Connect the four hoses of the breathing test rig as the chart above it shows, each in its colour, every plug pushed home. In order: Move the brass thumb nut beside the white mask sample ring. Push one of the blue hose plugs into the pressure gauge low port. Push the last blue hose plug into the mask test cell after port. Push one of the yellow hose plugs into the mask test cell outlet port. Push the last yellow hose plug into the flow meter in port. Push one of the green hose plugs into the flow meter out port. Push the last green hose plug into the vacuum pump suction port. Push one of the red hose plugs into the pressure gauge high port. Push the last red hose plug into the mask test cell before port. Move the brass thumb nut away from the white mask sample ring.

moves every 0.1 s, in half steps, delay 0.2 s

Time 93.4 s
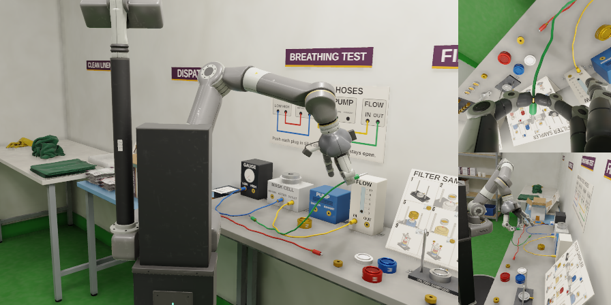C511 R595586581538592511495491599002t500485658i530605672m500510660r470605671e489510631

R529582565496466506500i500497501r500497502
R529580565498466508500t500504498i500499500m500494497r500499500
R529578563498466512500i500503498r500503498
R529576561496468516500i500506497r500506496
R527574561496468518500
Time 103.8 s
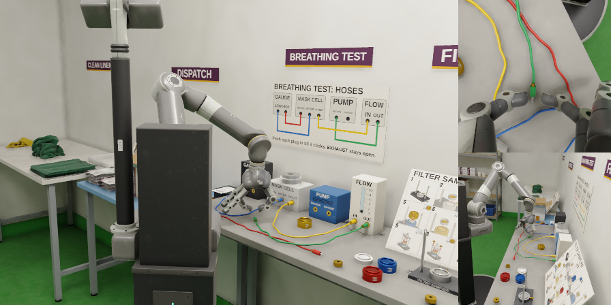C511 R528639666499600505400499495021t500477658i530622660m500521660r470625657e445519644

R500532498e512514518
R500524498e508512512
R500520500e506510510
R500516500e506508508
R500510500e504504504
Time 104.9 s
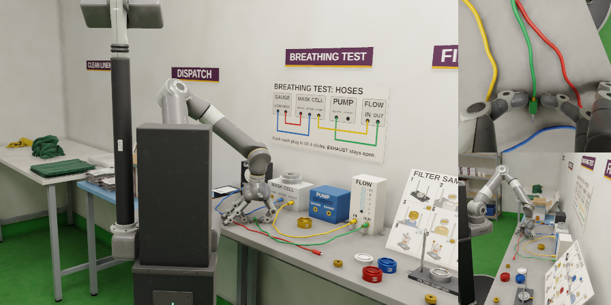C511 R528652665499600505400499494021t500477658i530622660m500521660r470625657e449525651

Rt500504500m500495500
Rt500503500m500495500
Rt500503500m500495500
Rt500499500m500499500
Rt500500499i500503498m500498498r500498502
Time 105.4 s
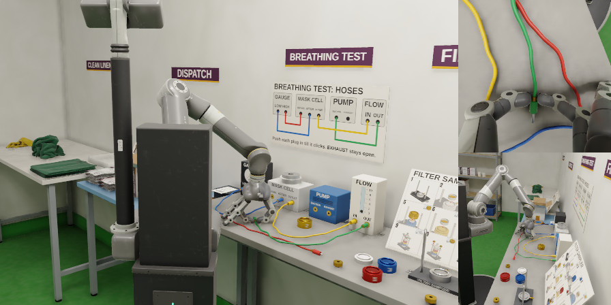C511 R528652665499600505400499494009t500482658i530621660m500514660r470625657e449525651

Rt500504498i500499501m500494497r500494505
Rt500504498i500494505r500493506
Rt500502500i500492506m500498500r500492506
Rt500502500m500498500r500492506
Ri500494505m500497499r500492506
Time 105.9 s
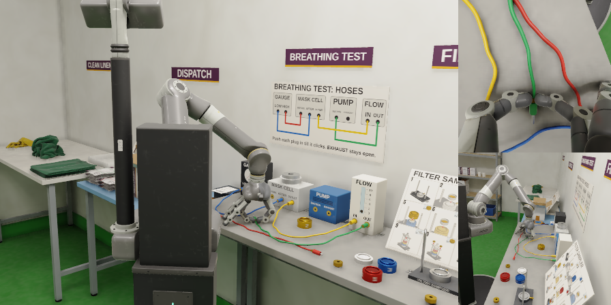C511 R528652665499600505400499494003t500484657i530621660m500510659r470620661e449525651

Rt500503499i500492506m500495498r500492505
Rt500504498m500494497r500492505
Rt500505497i500492506m500493496r500492505
R502498500500500498500t500507497i500492506m500490495r500492505
R502492500500500500500t500507496r500492505
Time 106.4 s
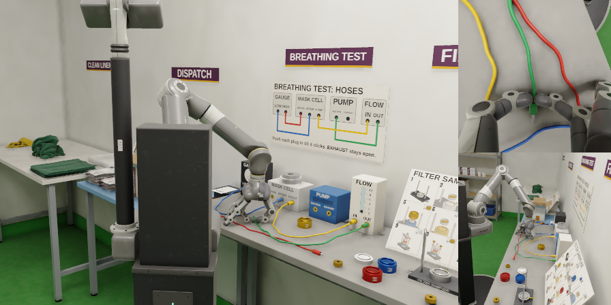C511 R528651665498600505400498494002t500484658i530617664m500510659r470612667e450525651

R502480500t500507497r500492505
R508468500502504498500t500505498i500497502m500493497r500492505
R518456498502510500500t500503499i500501499m500496498r500495502
R532450497504516502500r500498501
R550452493506522504500i500501499r500501499
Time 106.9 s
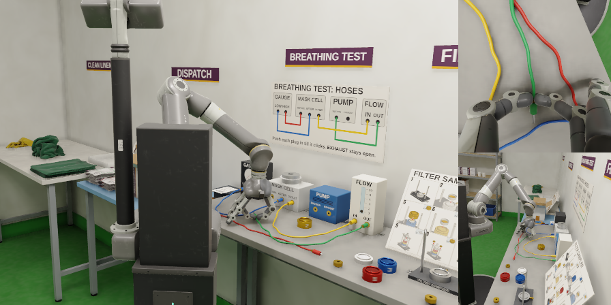C511 R529647665497600505400497496001t500485658i530609670m500509660r470602673e450523649

R562456491506528504500i500499501r500502499
R570464491506532506500i500497502
R572470491506534508500i500499501r500502499
R574478491506534510500i500503498r500503498
R572484495504534510500r500505497
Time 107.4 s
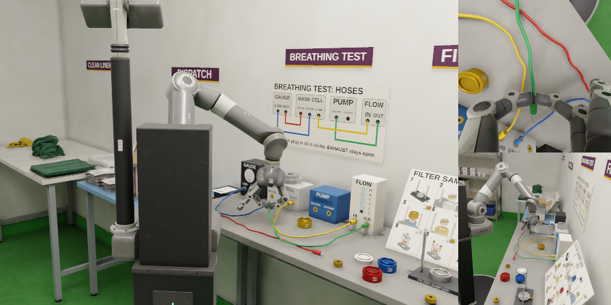C511 R541635663496599510401494515001t500485658i530610669m500510660r470601673e459519646

R566494499502534510500i500505496r500506497
R560504503504532510500i500505496r500506497
R556516507504532510500r500505497
R552524511502532510500i500505496r500503498
R544530511502530510500
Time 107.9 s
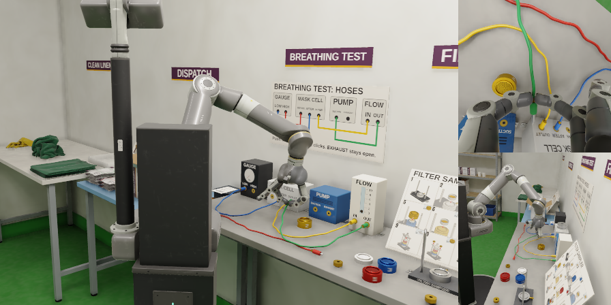C511 R561632662490598517414483548001t500485658i530612668m500510660r470608669e479522649

R536532509502524508500
R526530506500516504500
R516526506500510502500
R506518504i500505496r500501499e508516510
R504512500i500504497r500499501
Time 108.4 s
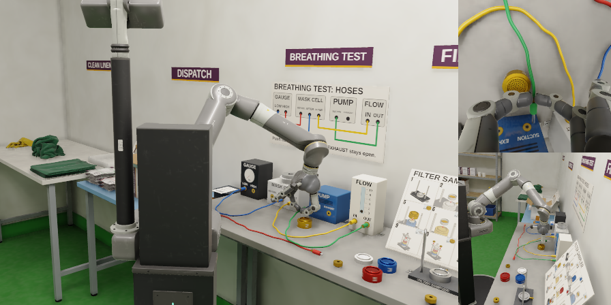C511 R573639665486597520430476568001t500485658i530612667m500510660r470611668e493530652

Ri500502498r500496503
R500502500i500500499r500494504
Ri500499500r500494503
Rr500496502
Ri500503498r500497502
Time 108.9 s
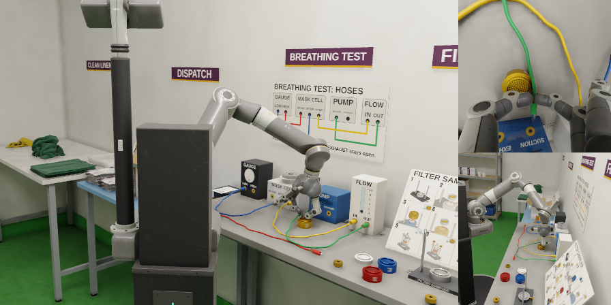C511 R574643666486597521432475569001t500485658i530612667m500510660r470609669e494532653

hold
hold
R504500504500502500500r500498501
R510500510500506500500r500499500
R514502514500508498500i500503498m500496498
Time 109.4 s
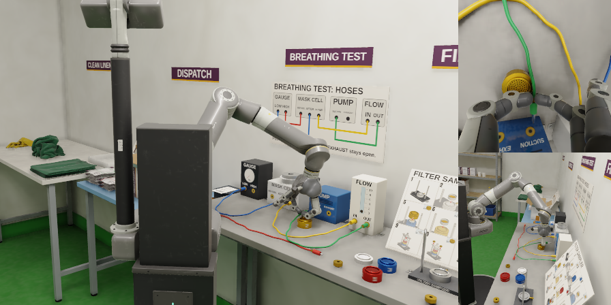C511 R574643666486597521432475569001t500485658i530609670m500510660r470603673e494532653

R516502516500508498500r500502499
R516502514500508500500i500503497r500503498
R514500512
R510500512502502500500i500502498r500502499
R508500510r500502499
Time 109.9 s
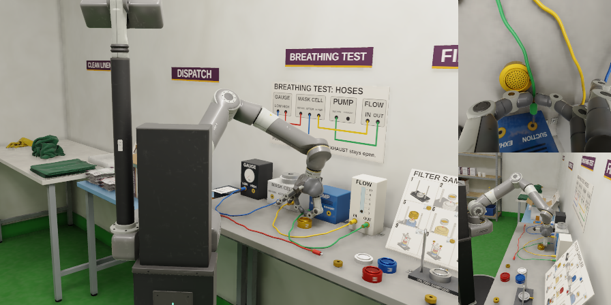C511 R577643669488597521436476573002t500485658i530612668m500510660r470603672e496534654

R510498508500494498500i500506496r500502499
R510498508500488498500
R510498508500484500500
R510498508500484500500
R512498512
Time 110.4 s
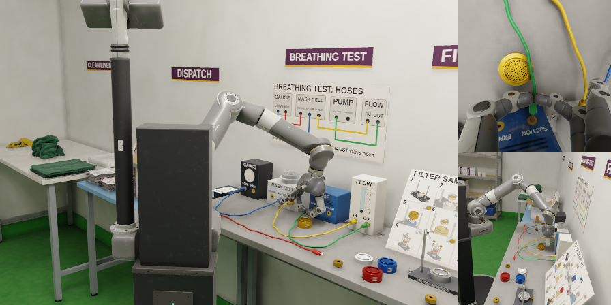C511 R580643672488597522434476571002t500485658i530611668m500510660r470606671e498536654

R512500516m500495498r500499501
R512500514t500504498i500498501m500494497r500496502
R514498514t500505497i500497502r500493504
R516496518i500496503m500493496r500493503
R518496522t500506497i500494504m500492496r500494503
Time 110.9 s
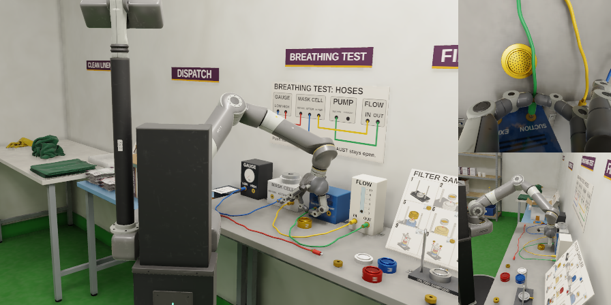C511 R582643673486597520429476566002t500485658i530613667m500510660r470605671e501538654

R518498520i500495503r500495502
R516498516i500498501
R514496516i500498501
Ri500496502r500498501
hold
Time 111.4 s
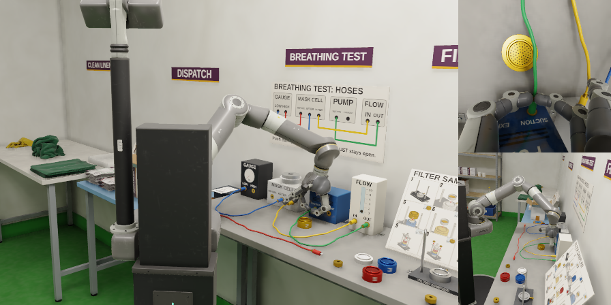C511 R585643675486597520429476566002t500485659i530606671m500510660r470596675e503539654

Ri500496502
R510498514i500496502
R506498510
R502498506i500496502
R498498502
R494500498500498500500
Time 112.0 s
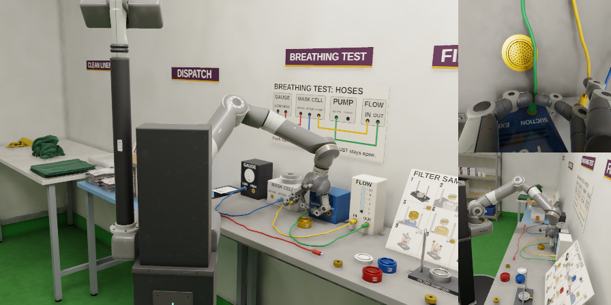C511 R585643675486597520429476566002t500485659i530600674m500510660r470595676e503539654

R494500496i500498501
R494500496
Rt500504497i500499500m500495497r500502499
Ri500504498r500506497
Rt500504498i500507496r500509496
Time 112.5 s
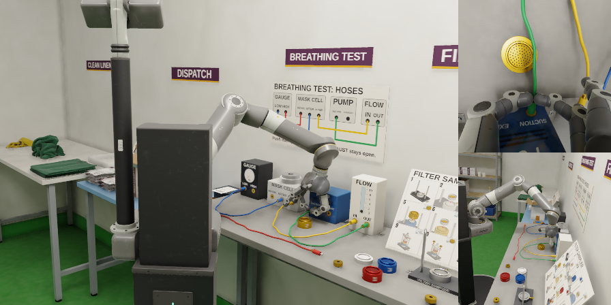C511 R584643675486597521428476566000t500485659i530597676m500509660r470595676e502538654

Ri500508496m500495498r500509496
Rt500501499i500510494m500499499r500510494
Rt500496500i500516490m500507500r500516490
Rt500492500i500516489m500511500r500518488
Rt500491501i500514489m500512501r500515489
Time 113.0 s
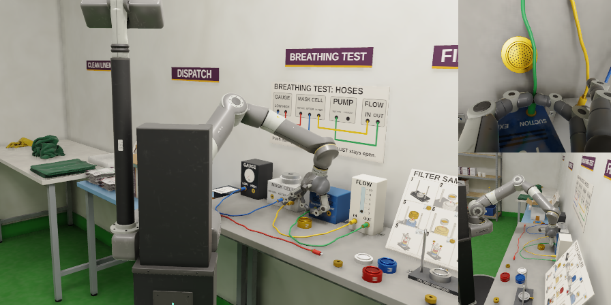C511 R584643675486597521428476566001t500485658i530607670m500509660r470607670e502538654

Rt500494500m500507501
Ri500505496m500503500
Ri500505496
hold
Ri500501499
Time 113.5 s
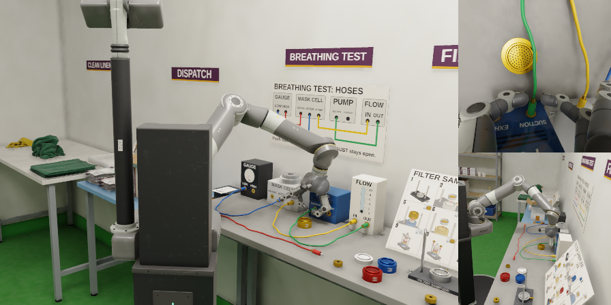C511 R583643675486597520428476566020t500477658i530623659m500521660r470624657e502538654

Ri500501499
hold
Rt500501500
R500500502
R500498502
R500494498
R498488496
R492478496
R486470496502498498500
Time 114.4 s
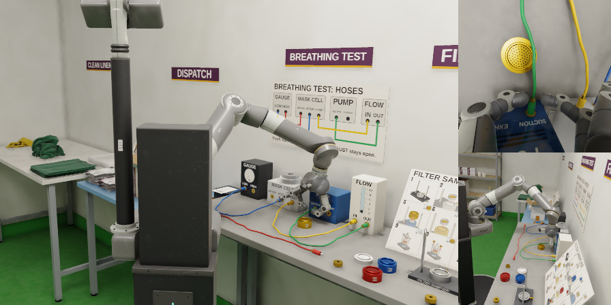C511 R583642675486597520428476566020t500477658i530623658m500521660r470625657e502538654

R476468498504492494500
R466468499506488490500
R454474505508484486500
R444484509508480482500e422466497
R440490511510476478500e416468494
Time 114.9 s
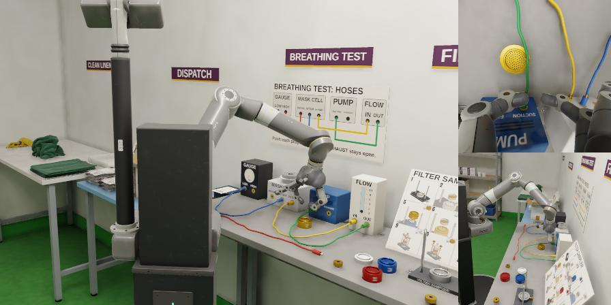C511 R578635674490597523424477561020t500477658i530623658m500521660r470625657e494530652

R438490513512474476500
R436490511512474478500
R434492513510474478500
R432494515510474478500
R430494517508472480500
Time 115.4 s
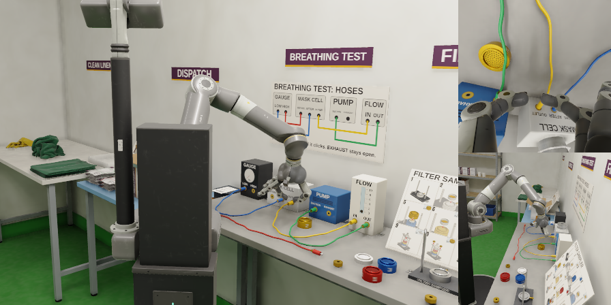C511 R564631677502595531410488542020t500477658i530623658m500521660r470625657e473520648

R426494517506470482500e435478465
R422498517506470482500e435480463
R420498518506470482500e439480461
R420498518504468484500
R420500518500468486500
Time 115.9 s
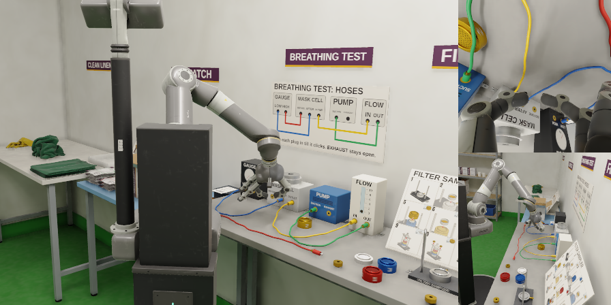C511 R545630682510591541401504516020t500477658i530623658m500521660r470625657e454513638

R420500518496468490500
R418500520492468492500
R418502522488468494500e446508481
R418506520486468496500e448514487
R422506521484468496500
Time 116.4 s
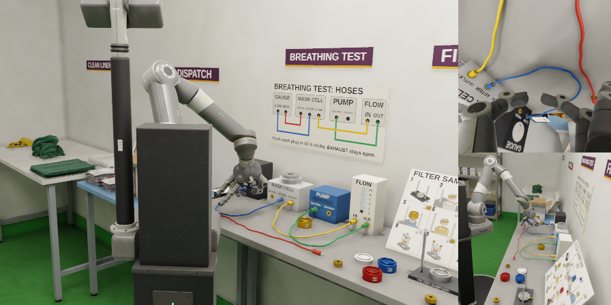C511 R520629688509589544403518483020t500477658i530623658m500521660r470625657e439510628

R424506521482468498500
R426510521480470498500
R430512521478470500500
R434514519478472500500
R438516519478472500500
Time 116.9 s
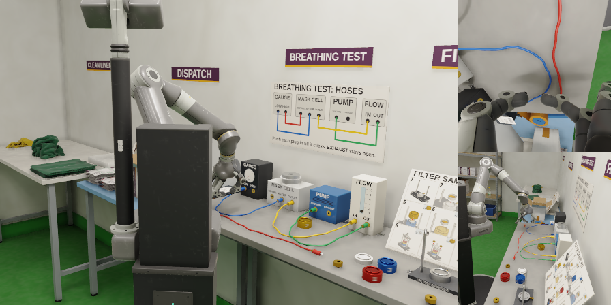C511 R498631693501595531414517452020t500477658i530623658m500521660r470625657e426514626

R438516519476474502500
R444514517478478502500
R454512513484480500500
R468508507490484500500
R480504506492492502500
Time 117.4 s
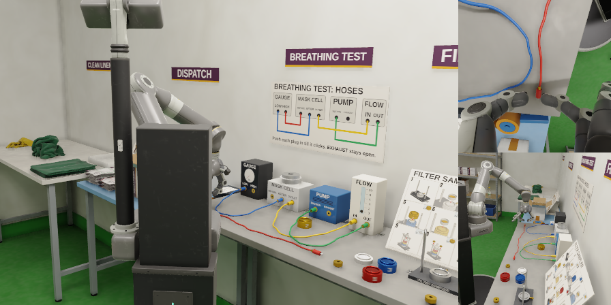C511 R482635698497599511428505431020t500477658i530623658m500521660r470625657e420521631

R490502504496496502500
hold
hold
hold
hold
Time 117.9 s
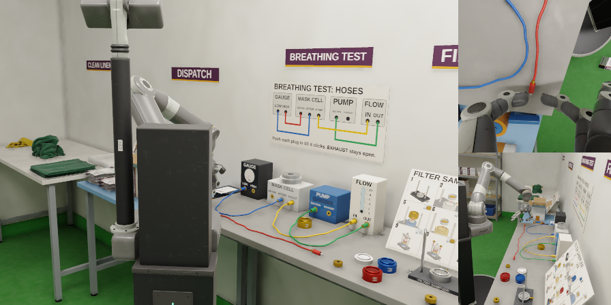C511 R475637699496600502435499424020t500477658i530623658m500521660r470625657e419523632

R502510498
R502524498
R504538496
R504544496
R504540496500498500500
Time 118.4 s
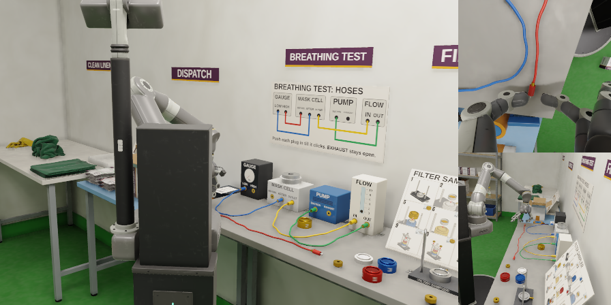C511 R475640699496600502435499424020t500477658i530623658m500521660r470625657e419524633

R504532496
R502526500e496516514
R500522500e494514512
R500516500e498508508
R500510500e500504504
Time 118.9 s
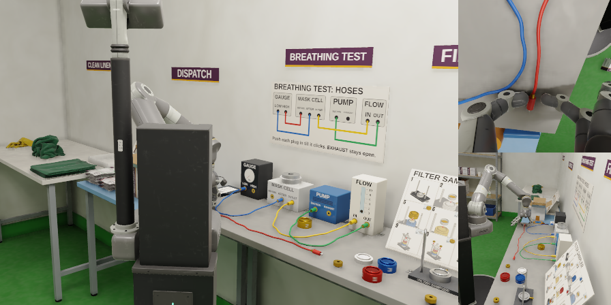C511 R476650698496600502436499423020t500477658i530623658m500521660r470625657e419528639

Re500502502
hold
Rt500504500m500496500
Rm500495500
Rt500504500
Rt500504500m500495500
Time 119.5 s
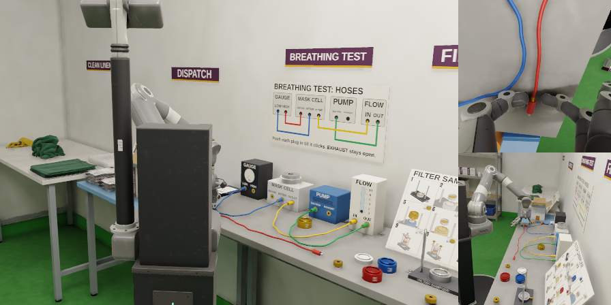C511 R476652698496600502436499423020t500477658i530623658m500521660r470625657e418530640

Rm500495500
Rt500503500m500495500
Rt500500501m500500501
Rt500500499i500501499m500498498r500499501
Rt500502498i500498502m500496497r500496503
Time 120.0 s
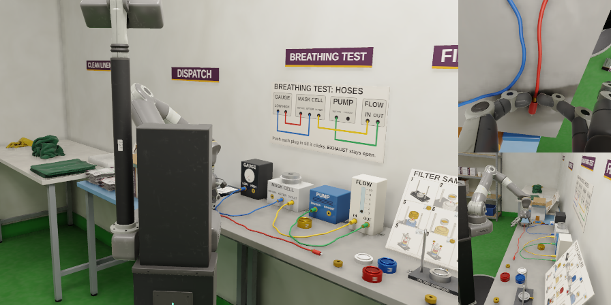C511 R476652698496600502436499423007t500483658i530623658m500513660r470625657e418530640

Rt500503498i500493506m500493496r500492506
Ri500490508m500495497r500493506
Ri500490508m500497499r500492506
Rt500501500i500494504m500499500r500492506
Ri500499501r500493505
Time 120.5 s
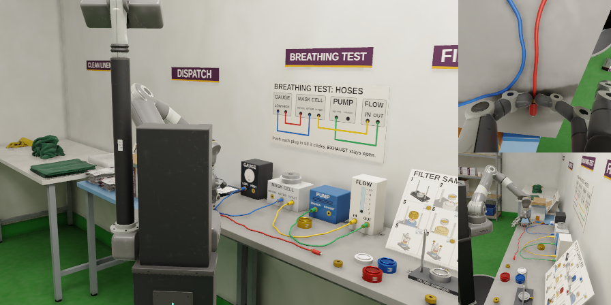C511 R476652698496600502436499423003t500484657i530617663m500510658r470618662e418530640

Ri500501499m500498500r500494504
hold
R500496500
R500490500
R500478500t500502500i500505496
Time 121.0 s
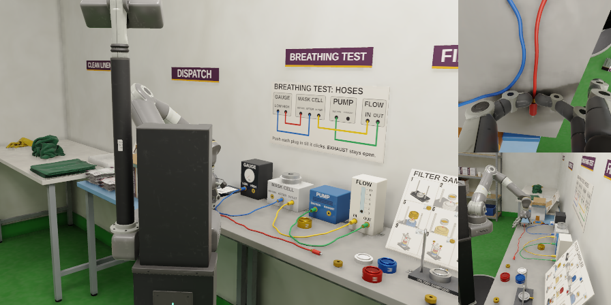C511 R476652698496600502436499423003t500484657i530610669m500510659r470608669e418530640

R498464502500504500500
R494446506502510502500
R490432510504516502500m500497499
R488422514506524504500t500502499r500499500
R484418518506530504500t500503499i500504497m500496498r500498501
